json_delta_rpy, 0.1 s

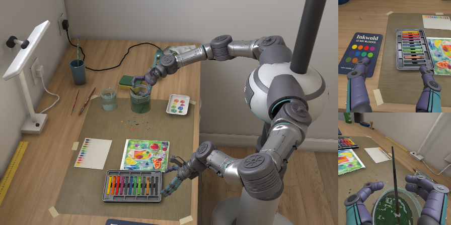R 515 -202 870, 72 61 -34, 69 -63 35, 31, tips 0 -22 84, 8 20 85, -8 20 85. L 362 245 872, 72 4 -69, -1 -100 -7, 82, tips 0 47 96, 8 -46 97, -8 -47 97. Camera 302 1036 1831, 5 -76 -65, -100 -7 0

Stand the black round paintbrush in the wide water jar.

{"right": {"position": {"x": -5.8, "y": -4.0, "z": 2.4}, "grip": 0.36}}
